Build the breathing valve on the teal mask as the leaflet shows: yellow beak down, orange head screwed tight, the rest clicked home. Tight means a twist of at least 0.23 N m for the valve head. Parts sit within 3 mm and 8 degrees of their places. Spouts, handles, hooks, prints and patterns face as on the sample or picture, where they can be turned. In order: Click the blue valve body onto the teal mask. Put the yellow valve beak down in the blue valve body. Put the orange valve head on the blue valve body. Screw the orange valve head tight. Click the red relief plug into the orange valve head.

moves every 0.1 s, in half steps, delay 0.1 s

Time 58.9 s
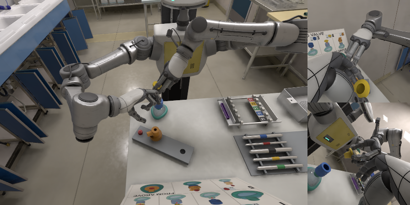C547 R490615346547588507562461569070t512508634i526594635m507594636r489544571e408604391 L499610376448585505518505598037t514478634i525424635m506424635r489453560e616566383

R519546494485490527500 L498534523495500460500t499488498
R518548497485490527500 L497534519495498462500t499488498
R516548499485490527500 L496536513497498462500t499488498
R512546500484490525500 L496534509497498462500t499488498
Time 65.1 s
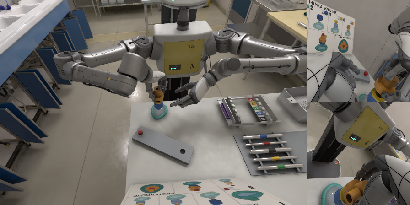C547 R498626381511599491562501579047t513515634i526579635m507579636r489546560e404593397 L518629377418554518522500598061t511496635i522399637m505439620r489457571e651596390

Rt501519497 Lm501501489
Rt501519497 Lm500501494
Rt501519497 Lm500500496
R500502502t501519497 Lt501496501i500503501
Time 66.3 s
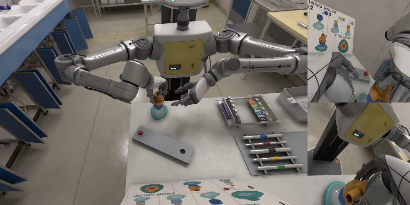C547 R498634382511599490562501579047t513515634i526578635m507579636r489546560e403596397 L518629377418554518522500598042t512489634i516410636m506453580r489457571e651596390

Rt502520497m499492498 Lt500498500i500503500
Rt502520497 Lt500492500i500508500m500500498r500500499
Rt502520497 Lt500499500i500501500m501500500r500500501
Rt502520498 Lt500499500i500502500m500500501r500500501
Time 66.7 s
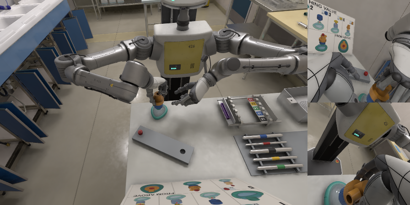C547 R498634382511599490562501579047t513515634i526578635m506578635r489546560e403596397 L518629377418554518522500598034t513485634i516416636m506453580r489457571e651596390

Rt501510499i499496499m500496499 Lt500502500i500496500
Rt500499500i500499500m500499500
Ri500501500m500501500 Lt500501500
hold
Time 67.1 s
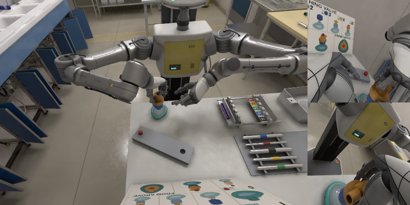C547 R498634382511599490562501579050t512512634i526579635m506579636r489546560e403596397 L518629377418554518522500598035t513485634i516414636m506453580r489457571e651596390

Rt500501500i500502500m500501500
Rt500499500m500502500
Rt499496500i500505500m500506500r500500501
Rt499493500i500511500m500511500r500498505
Rt499493500i500512500m500512500r500497507
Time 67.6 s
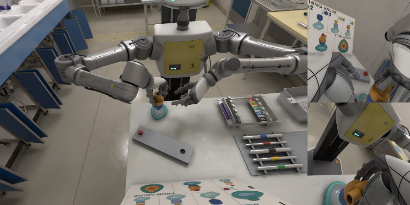C547 R498635382511599490562501579057t512510634i526583635m506584636r489546561e403596397 L518629377418554518522500598035t513485634i516413636m506453580r489457571e651596390

Rt500497500r500498507
Rt500501500r500499506
Rt500503500
Ri499500500r500500502 L500500502
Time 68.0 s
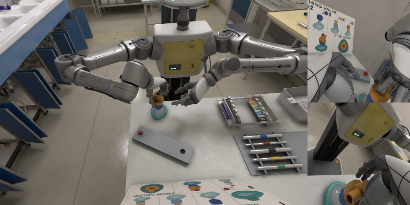C547 R498635382511599490562501579071t511506634i526593635m506594636r489543570e403596397 L518629377418554518522500598035t513485634i516413636m506453580r489457571e651596390

L498502502
L491508504
R500496502 L483518507
R500482502e502488500 L471530508
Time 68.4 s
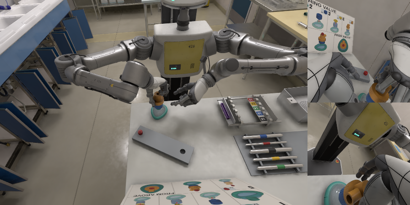C547 R498635382511599490562501579070t512508634i525593635m506594636r489543571e403596397 L516630377418553519522500598035t513485634i516413636m506453580r489457571e650597390

R500462502 L461542509
R499444496502500500500 L453546511
R498434488506502501500 L452544513
R495442474515504503500 L456532512t501497500i500503500
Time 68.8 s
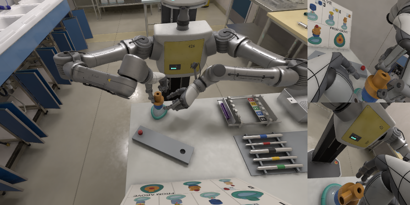C547 R498626381511599492562500579070t512508634i525593635m506594636r489543571e404593397 L507639379418553519522500598035t513485634i516413636m506453580r489457572e641606383

R492466459522506506500 L461518511t501495500i500505500
R494486456520506508500 L471508508i500505500
R496492468514504508500 L483502505i500505500
R497494486507502505500 L493500505t501498500i500506500
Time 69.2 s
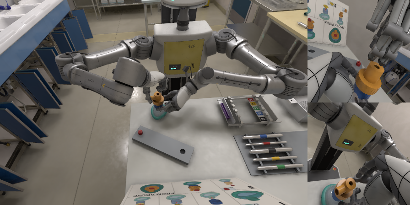C547 R496619374508600504565492576070t512508634i525593635m506594636r489543571e409591392 L500643380418554519522500598029t513481634i516418636m506453580r489457572e631614378

R500496498 Lt501497500i500505500
L501498504t501497500i500502500
Lt500494499i500509498m500500499
Lt502477495i503526493m500500497r500500497
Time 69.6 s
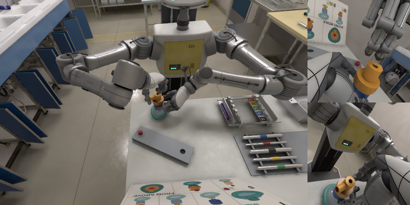C547 R495619372506600507566491575070t512508634i525593635m506594636r489543571e410591391 L499643380418554518522500598026t514479634i516421636m506453580r489457572e630615377

L500500502t504461487i506540484m500500496
Lt505456483i507543481r500500497
L503502504t505454482i507544480m500500497r500500497
Lt505455482m500500497r500500497
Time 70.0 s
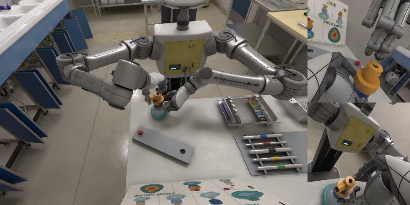C547 R495619372506600507566491575070t512508634i525593635m506594636r489543571e410591391 L499643380418554519522500598022t514477634i517423635m507453576r489456568e630615377

L500502502t505456482i507545479m500500497r500500497
Lt505457482m500500497r500499497
Lt505457482m500500497r500499497
Lt505457482m500500497r500499497
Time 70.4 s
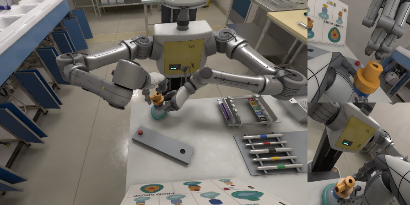C547 R495619372506600507566491575070t512508634i525593635m506594636r489543571e410591391 L499644381418553519522500598022t514476634i517423635m507453573r489456564e630615377

Lt505457483m500500497
Lt504457483m500499497r500499498
Lt504457483
Lt505457482m500499499r500498499
Lt505457482
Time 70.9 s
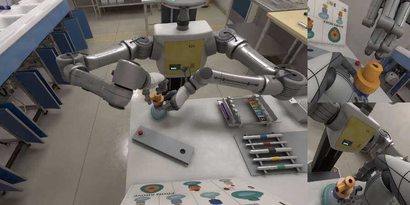C547 R495619372506600507566491575070t512508634i525593635m506594636r489543571e410591391 L499644381418553519522500598022t514476634i517423635m507452568r489453560e630615377

R500498500 Lt504457483
Lt504457483
Lt504457482
Lt504457482
Ri500501500 Lt504457482
Rt501509501i501511499m501504500r500500502 Lt504457482
Rt507541500i502530493m500518500r500499517 Lt504457483
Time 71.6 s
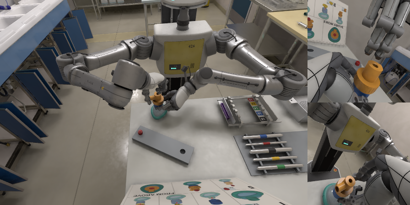C547 R495619372506600507566491575070t512508634i525594635m506594636r489543571e410591391 L499644381418553519522500598022t514476634i517423635m507452568r489453560e630615377

Rt512568488i503547480m499547493r497527551 Lt504457483
Rt516582466i502541478m498555483r493582550 Lt504457482
Rt512555469i501527479m498540481r493604516 Lt504457482
Rt506525481i500512488m499519487r495581479 Lt504457482
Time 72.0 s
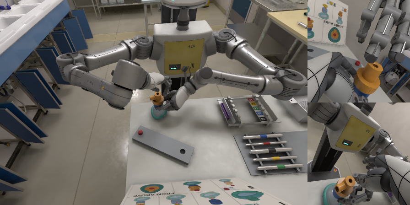C547 R495619372506600507566491575043t526588616i528645615m505649625r484599631e410591391 L499644381418553519522500598022t514476634i517423635m507452568r489453560e630615377

Ri500504496m500508493r499526486 Lt504457483
Rt500500499i497493508m500496503r500505496 Lt504457483
Rt498489500i490460527m499459519r501473516 Lt504457482
Rt496471494i489425530m500407505r504427513 Lt504457482
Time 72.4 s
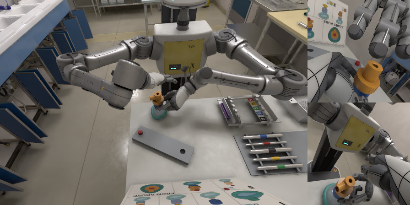C547 R495619372506600507566491575038t529601605i528651610m505659617r481649613e410591391 L499644381418553519522500598022t514476634i517423635m507452568r489453560e630615377

Rt494455485i495420516m502403465r507402475 Lt504457482
Rt495459484i500444501m503439449r506429447 Lt504457482
Ri502472497r503473452 Lt504457482
Ri500492498 Lt504457482
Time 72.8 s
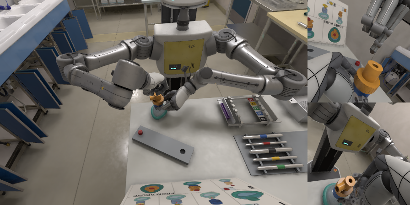C547 R495619372506600507566491575000t523552592i518560637m506548589r489544584e410591391 L499644381418553519522500598022t514476634i517423635m507452568r489453560e630615377

Rt500498497i500495499m500500494r501500493 Lt504457483
R503502504i500496499 Lt504457483
R503518506m500500497 Lt504457482
R503536506r500500499 Lt504457482
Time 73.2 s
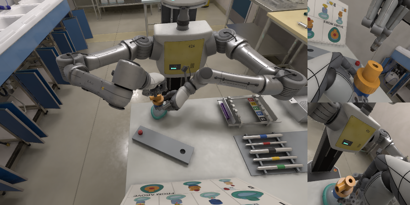C547 R495619372506600507566491575000t523548587i518552635m507547581r490543572e410591391 L499644381418553519522500598022t514476634i517423635m507452568r489453560e630615377

R501544504 Lt504457483
R495540505 Lt504457483
R483526515 Lt504457482
R471510528 Lt504457482
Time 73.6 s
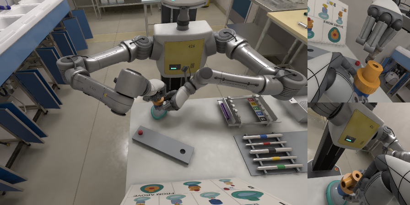C547 R494628373506600507566491575000t523548587i519552634m507547580r490543571e409595391 L499644381418553519522500598022t514476634i517423635m507452568r489453560e630615377

R473500550 Lt504457482
R489500569 Lt504457483
R521500569 Lt504457482
R552500551i500502501 Lt504457482
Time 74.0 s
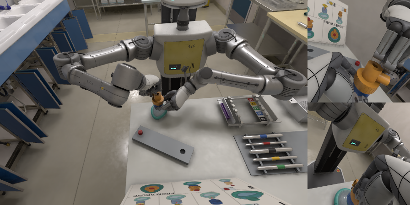C547 R490629382506600506566491575000t523548587i519550634m507547580r490543571e402595399 L499644381418553519522500598022t514476634i517423635m507452568r489453560e630615377

R572500515 L502502500t504457483
R574500482i499503501e554502441 Lt504457483
R552500450i499503501 Lt504457483e496494501
R520498431 Lt504457483
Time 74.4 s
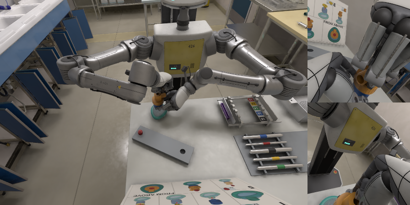C547 R504629385505600507565491575000t523548587i519552635m507547580r490543571e409595391 L499644381418553519522500598022t514476634i517422635m507452568r489453560e630615377

R479498433 Lt504457483
R448500451 Lt504457483
R430500487i500498499 Lt504457483
R431500521i500497499 Lt504457483
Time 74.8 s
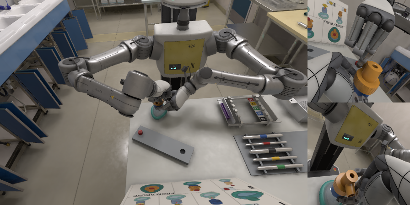C547 R498629372506600507566490575000t523548587i518555636m507547580r490543571e411596389 L499644381418553519522500598022t514476634i517422635m507452568r489453560e630614377

R451500554 Lt504457483
R481500573 Lt504457483
R521500569i500499500 Lt504457483
R553500553 Lt504457483
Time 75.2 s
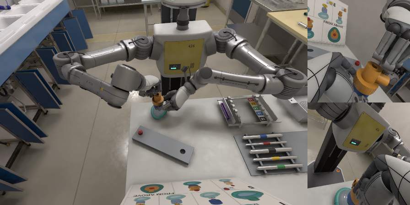C547 R490630384506600506566491575000t523548587i519550634m507547580r490543571e402594399 L499644381418553519522500598022t514476634i517422635m507452568r489453560e630614377

R571498519i500502501 Lt504457483
R572498484 Lt504457483
R552500452i499503501 Lt504457483
R524500432 Lt504457483
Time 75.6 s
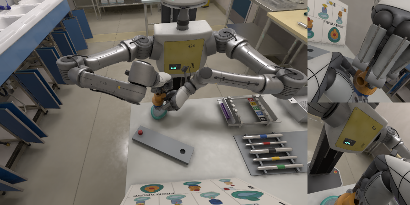C547 R504630385505600507565491575000t523548587i519551634m507547580r490543571e409595391 L499644381418553519522500598022t514476634i517422635m507452568r489453560e630614377

R483500434 Lt504457483
R452500448 Lt504457483
R432500482 Lt504457483
R428500518i500498499 Lt504457483
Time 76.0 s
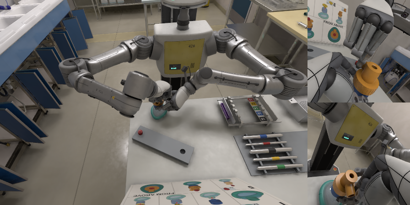C547 R499630372506600507566490575000t523548587i518554635m507547580r490543571e412596388 L499644381418553519522500598022t514476634i517422635m507452568r489453560e630614377

R449500552i500497499 Lt504457483
R479500573i500498499 Lt504457483
R520498572i500497499e489488516 Lt504457483
R551498556 Lt504457483
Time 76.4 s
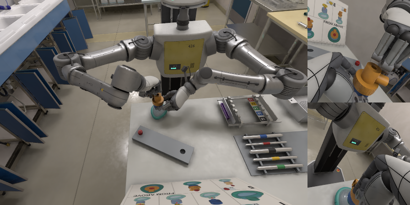C547 R490630383506600506566491575000t523548587i519549633m507547580r490543571e402595399 L499644381418553519522500598022t514476634i517422635m507452568r489453560e630614377

R571500521 Lt504457483
R573500486i499503501 Lt504457483
R552500452i499505502 Lt504457483
R524500432 Lt504457483
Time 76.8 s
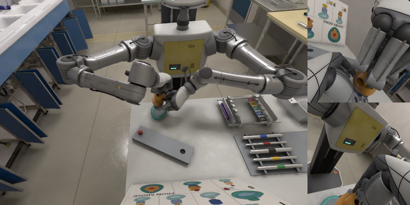C547 R504630385505600507565491575000t523548587i519548633m507547580r490543571e409595392 L499644381418553519522500598022t514476634i517422635m507452568r489453560e630614377

R485500434i499503501 Lt504457483
R454500448i500502500 Lt504457483
R433500480 Lt504457483
R429500513 Lt504457483
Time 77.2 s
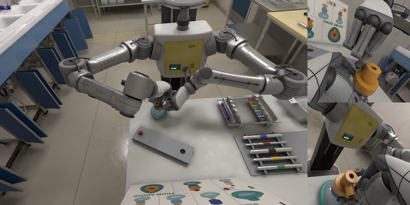C547 R499631372506600507566490575000t523548587i518553635m507547580r490543571e412596388 L499644381418553519522500598022t514476634i517422635m507452568r489453560e630614377

R448500536 Lt504457483
R474500544i499503501 Lt504457483
R493498528 Lt503457483
R500498510 Lt503457483
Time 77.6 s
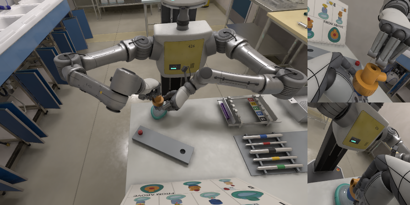C547 R489631379506600507566491575000t523548587i519551634m507547580r490543571e403595398 L499644381418553519522500598022t514476634i517422635m507452568r489453560e630614377

Lt503457483
Lt503457483
R503500506 Lt503457483
R506500523 Lt503457483
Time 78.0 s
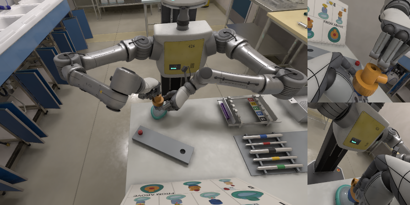C547 R489631379506600507566491575000t523548587i518552635m507547580r490543571e402595398 L499644381418553519522500598022t514476634i517422635m507452568r489453560e630614377

R510500541 Lt503457483
R506500533 Lt503457482
Lt504457482
Ri499507502 Lt503457482
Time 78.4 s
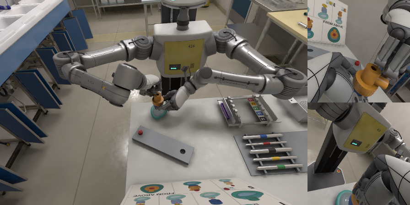C547 R490631385506600507566491575000t523548587i519548633m507547580r490543571e401595400 L499643381418553519522500597022t514476634i517423635m507452568r489453560e630614377

Ri498508503 Lt503457482
R502498502 Lt503457482
R498492490 Lt503457482
R497486482i498510503 Lt503457482
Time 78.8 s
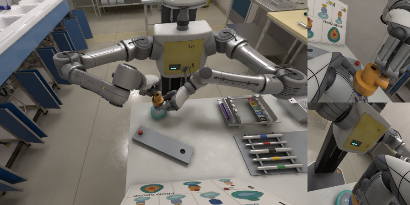C547 R490631384506600507566491575000t523548587i519549633m507547580r490543571e401595400 L499644381418553519522500597022t514476634i517422635m507452568r489453560e630614377

R501472494 Lt503458483
R509462515i500502500 Lt503458483
R535474532i501496499 Lt503458483
R554496539 Lt503458483
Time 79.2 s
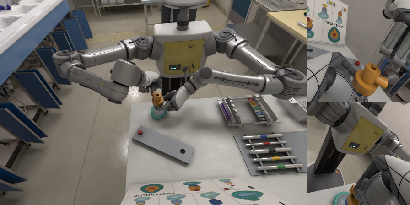C547 R491625384506600507566491575000t523548587i518556635m507547580r490543571e402593400 L499644381418553519522500598022t514475633i517422635m507452568r489453560e630614377

R546524526i501495499 Lt503458483
R520540508i500498499e504512491 Lt503458483
R494530501 Lt503458483
R479508498 Lt503458483
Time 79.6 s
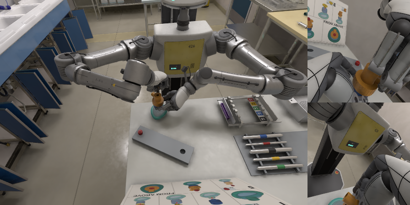C547 R498630389505600507566491575000t523548587i519550634m507547580r490543571e405594396 L499644381418553519522500598022t514475633i517422635m507452568r489453560e630614377

R473498495 Lt503458483
R471498485i500502501 Lt503458483
R470500461i500501501 Lt503458483
R476500439i500501500 Lt503458483
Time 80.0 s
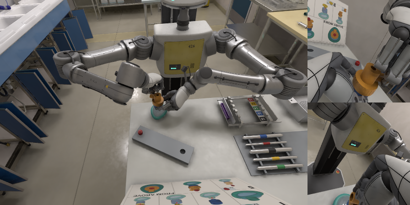C547 R492631386506600507566491575000t523548587i519552635m507547580r490543571e402594399 L499644381418553519522500598022t514475633i517422635m507452568r489453560e630614377

R506500432 Lt503458483
R540498440i500497499 Lt503458483
R567498469 Lt503458483
R576498504i499502501 Lt503457483
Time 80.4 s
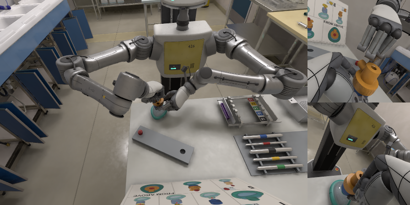C547 R495631372506600508566490575000t523548587i519551634m507547580r490543571e407596393 L499644381418553519522500598022t514476634i517422635m507452568r489453560e630614377

R561496541i500501501 Lt503457483
R537496566 Lt503457483
R498498576 Lt503458483
R464498566i499500500 Lt503458483
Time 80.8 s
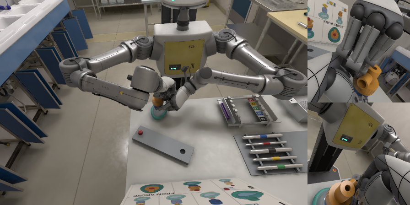C547 R505630382505600507565492575000t523548587i519550634m507547580r490543571e413595387 L499644381417553519522500598022t514475634i517422635m507452568r489453560e630614377

R438498536 Lt503458483
R427498503i500501500 Lt503458483
R438498465 Lt503458483
R464498438 Lt503458483
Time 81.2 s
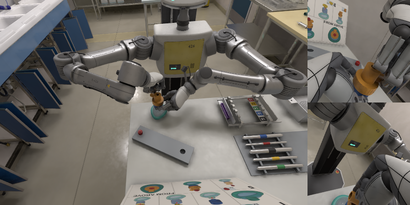C547 R492630387506600506566491575000t523548587i518553635m507547580r490543571e402595398 L499644381418553518522500598022t514475633i517422635m507452568r489453560e630614377

R503500430 Lt503458483
R537500438i500497499 Lt503458483
R565498465 Lt503458483
R574496492i500499500e550494452 Lt503458483
